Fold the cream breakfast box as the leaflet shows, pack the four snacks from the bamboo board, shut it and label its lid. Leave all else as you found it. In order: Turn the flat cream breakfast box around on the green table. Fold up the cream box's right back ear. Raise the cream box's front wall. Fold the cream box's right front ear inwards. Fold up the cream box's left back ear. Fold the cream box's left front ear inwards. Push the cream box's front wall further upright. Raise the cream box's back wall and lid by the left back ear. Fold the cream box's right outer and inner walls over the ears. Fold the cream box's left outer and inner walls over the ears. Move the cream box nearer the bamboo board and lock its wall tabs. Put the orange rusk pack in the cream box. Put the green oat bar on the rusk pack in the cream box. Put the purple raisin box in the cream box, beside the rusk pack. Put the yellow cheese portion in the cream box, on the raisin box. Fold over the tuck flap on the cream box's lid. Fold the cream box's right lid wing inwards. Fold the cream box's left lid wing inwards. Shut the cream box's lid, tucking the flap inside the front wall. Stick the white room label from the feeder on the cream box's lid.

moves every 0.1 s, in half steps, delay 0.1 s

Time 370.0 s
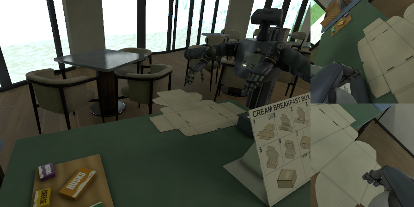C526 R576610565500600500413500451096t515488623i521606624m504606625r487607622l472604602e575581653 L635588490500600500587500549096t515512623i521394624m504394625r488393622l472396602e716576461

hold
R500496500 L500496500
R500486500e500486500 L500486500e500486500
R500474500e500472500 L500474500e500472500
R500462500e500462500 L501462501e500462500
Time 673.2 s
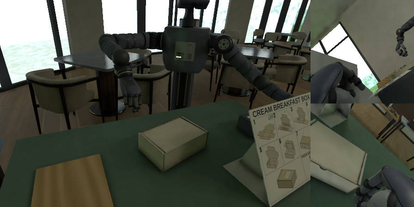C526 R482595428500600500549500413000t515541624i524550625m506550625r490541560l478540555e437542521 L650612439419547464543588519020t515478624i515429625m506457575r490460566l479461560e665595524

L465514486498500504500
L461512484498500504500i500505500
L468506486t500495500i500505500
R500500500 L476502489499500501500t500496500i500505500
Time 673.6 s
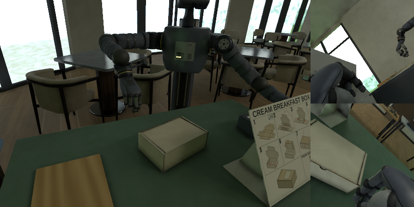C526 R481595428500600500549500413000t515541624i524550625m506550625r490541560l478540555e437542521 L643614436418545464541589518011t515471625i516434626m506457575r490460566l479461560e661598523

L483500494t500496500i500505500
L492500497t500495500i500506500
Lt500495500i500506500
L500498500t500495500i501506500
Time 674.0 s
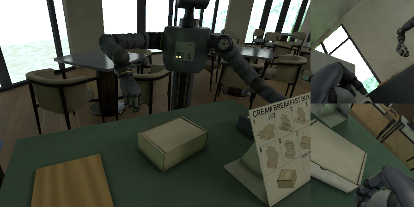C526 R482595428500600500549500413000t515541624i524550625m506550625r490541560l478540555e437542521 L641615435418544464541590518002t515466625i516441626m506457575r490460566l479461560e661599522

Lt500495500i501506500
L500500500t500495500i500501500
Lt500495500
Lt500499500i501504499
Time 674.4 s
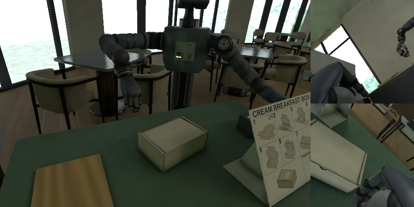C526 R482595428500600500549500413000t515541624i524550625m506550625r490541560l478540555e437542521 L641614435418544464541590518000t515460625i516443626m506457575r490460566l479461560e661599522

Lt500494498i502511497m500500498r500500499l500500499
Lm500500497r500500497l500500498
Lt500494498i501511497m500500497l500500497
Lt500494497i501512496m500500497r500500497
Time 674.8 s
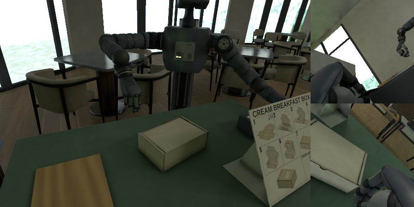C526 R481595428500600500549500413000t515541624i524550625m506550625r490541560l478540555e437542521 L641614435418544464541590517000t515458624i516445626m506456572r490460564l479461558e661599522

Lt501493497i502513496m500500497r500500497l500500498
Lt501492497i502514495m500500497l500499498
Lt501491497i503515495m500500497r500499498l500499498
L500502500t501490496i503516494m500500497r500499498l501499498
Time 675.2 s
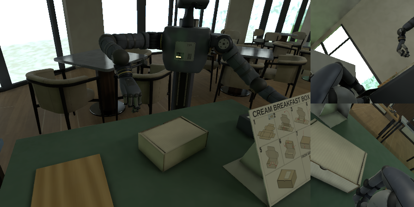C526 R481595428500600500549500413000t515541624i524550625m506550625r490541560l478540555e437542521 L641614435418544464540590517000t515457623i516446626m506456568r490460561l478460555e660599522

L500498500t501489496m500500497r500499498l500499498
L501492499501500501500t501488495i502518492r500499498l500499498
L501484499t501487494m500499498r500499498l500499498
L503476500t501486494i501518492m500499498r500499498
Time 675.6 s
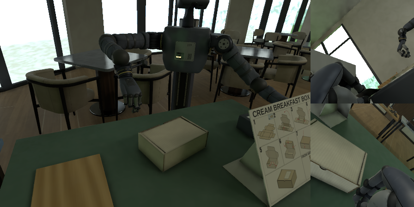C526 R481595428500600500549500413000t515541624i524550625m506550625r490541560l478540555e437542521 L641612434418544464540590518000t517457623i523448626m506456565r490458558l478459553e661599522

L503468500499500501500t499486494m500499498l500500498e501500504
L504462499r500499498l500500499e500500503
L501458499499500501500t504487495e504496504
L501452499500500503500e510494508
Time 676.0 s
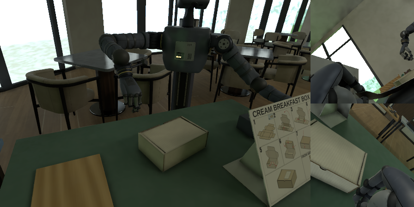C526 R482595428500600500549500413000t515541624i524550625m506550625r490541560l478540555e437542521 L641605434417543464539590517000t513457623i516448626m506455563r490457556l478458551e662598524

L501444499498500504500e512492508
L500446500e506498503
L500466500499500501500t506486495i503517493m500500499
L500488500
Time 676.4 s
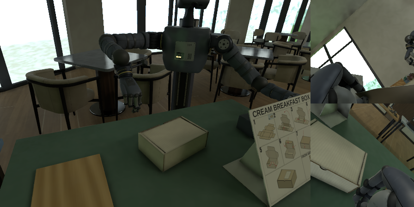C526 R482595428500600500549500413000t515541624i524550625m506550625r490541560l478540555e437542521 L641595434417541463538591517000t514457623i517448626m506455563r490457556l478458551e663597524

hold
hold
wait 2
L499500501
L497498503
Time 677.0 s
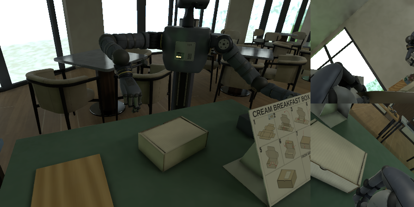C526 R482595428500600500549500413000t515541624i524550625m506550625r490541560l478540555e437542521 L641594434416541463537591516000t515457623i519448626m506455562r490457556l478458551e663598525

hold
hold
Lt506486494
hold
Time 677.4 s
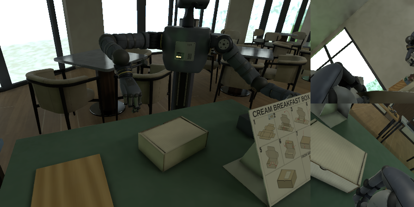C526 R482595428500600500549500413000t515541624i524550625m506550625r490541560l478540555e437542521 L641594435416541463537591516000t515457623i519448626m506455562r490457556l478458551e663598525

R515500484 L481494506504494502500
R540504455 L444484516513486505500
R563506432 L415478523518482508500
R571506424 L406478516519480509500e491530570
